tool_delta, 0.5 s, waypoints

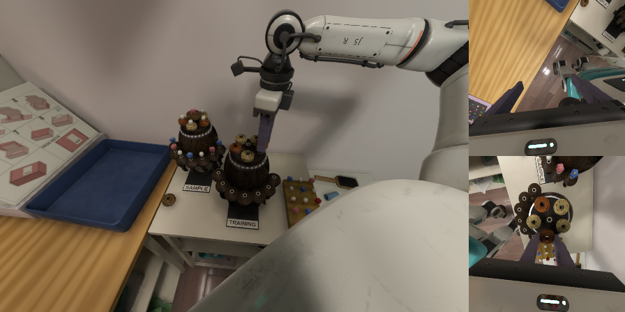R 86 305 358, -1 100 0, 40 0 92, 36. L -333 88 -140, 0 100 0, 83 0 56, 128. Base. Head -34 45. Camera 600, 0 71 71, 100 0 0

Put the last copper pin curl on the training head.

R499500526500500500510 B500500500
